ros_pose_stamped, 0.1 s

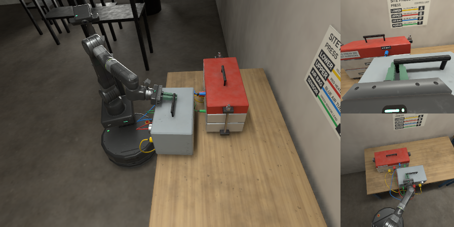R 513 431 1069, 29 94 -18, 96 -29 0, 10. Base. Camera 1297 327 1800, -68 6 -73, 20 98 -10
pose: {position: {x: 0.5132, y: 0.4310, z: 1.0687}, orientation: {x: -0.617, y: -0.456, z: -0.516, w: 0.381}}
gripper: {position: 0.0098}
base: {forward: 0.0000, left: 0.0000, turn_left: 0.000}

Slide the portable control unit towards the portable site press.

pose: {position: {x: 0.4895, y: 0.4403, z: 1.0815}, orientation: {x: -0.601, y: -0.463, z: -0.516, w: 0.397}}
gripper: {position: 0.0000}
